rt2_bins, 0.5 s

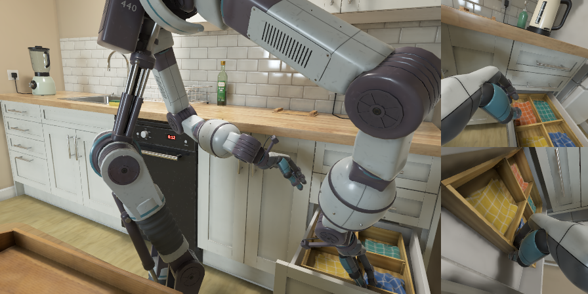R 500 -443 520, 13 -52 -84, 89 45 -13, 1, tips 22 46 153, 30 67 155, 5 69 153. L 498 -136 740, 46 -55 -70, -78 -62 -2, 21, tips 22 -37 154, 30 -78 155, 6 -79 154. Base. Camera -232 -866 1128, 46 85 -25, 88 -47 3

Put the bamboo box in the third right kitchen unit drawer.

0 127 130 125 128 128 128 255 128 128 128 128 128 128 128 128 128 128 128 128 128 128 128 210 128 128 128 128 128 128 128 128 128 128 128 128
